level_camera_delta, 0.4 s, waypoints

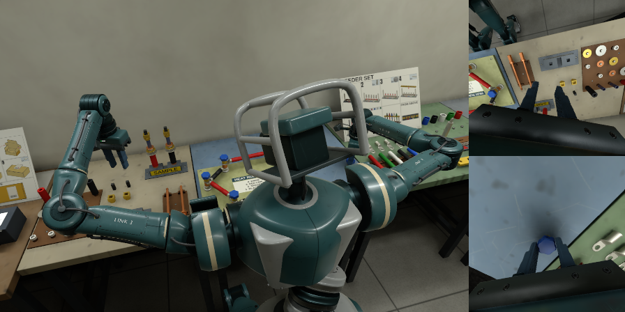R 459 790 944, 0 100 1, 44 -1 90, 34. L -400 555 692, 1 100 0, -98 1 21, 33. Base. Camera 822, -3 62 79, 100 6 0

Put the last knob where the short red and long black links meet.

R494470491500500500488 L500500500500500500500 B500500500
